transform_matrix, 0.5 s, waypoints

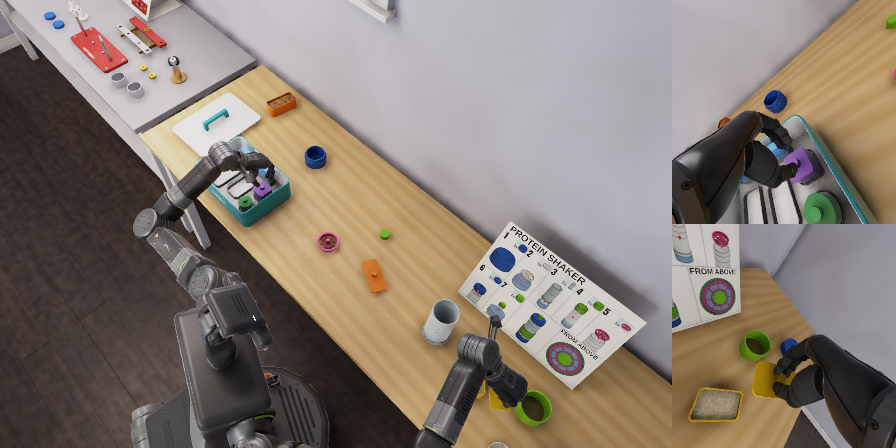R 650 -280 174, 0 -4 -100, 68 -73 3, 10, tips 15 32 124, 24 55 126, 6 59 126, -10 43 56, -22 42 51. L 277 622 118, 1 0 -100, -94 -35 -2, 29, tips 16 -24 125, 25 -67 125, 7 -69 125, -10 -41 58, -22 -41 53. Base. Camera 145 -409 1435, 19 50 -84, 93 -36 0
right matrix: 0.730 0.683 0.001 0.650 0.683 -0.730 -0.038 -0.280 -0.026 0.028 -0.999 0.174; gripper: 0.010; thumb: 0.015 0.032 0.124; index: 0.024 0.055 0.126; middle: 0.006 0.059 0.126; ring: -0.010 0.043 0.056; little: -0.022 0.042 0.051
left matrix: 0.349 -0.937 0.014 0.277 -0.937 -0.349 0.005 0.622 0.001 -0.015 -1.000 0.118; gripper: 0.029; thumb: 0.016 -0.024 0.125; index: 0.025 -0.067 0.125; middle: 0.007 -0.069 0.125; ring: -0.010 -0.041 0.058; little: -0.022 -0.041 0.053
base: 0.000 0.000 0.000

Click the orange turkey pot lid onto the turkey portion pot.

right matrix: 0.738 0.675 -0.001 0.646 0.675 -0.737 -0.027 -0.211 -0.019 0.019 -1.000 0.098; gripper: 0.000; thumb: 0.016 0.041 0.122; index: 0.023 0.051 0.124; middle: 0.006 0.052 0.123; ring: -0.010 0.042 0.057; little: -0.021 0.041 0.052
left matrix: -0.017 -1.000 0.013 0.341 -1.000 0.017 0.001 0.515 -0.001 -0.013 -1.000 0.133; gripper: 0.040; thumb: 0.016 -0.019 0.125; index: 0.024 -0.074 0.125; middle: 0.007 -0.075 0.125; ring: -0.010 -0.040 0.065; little: -0.021 -0.040 0.058
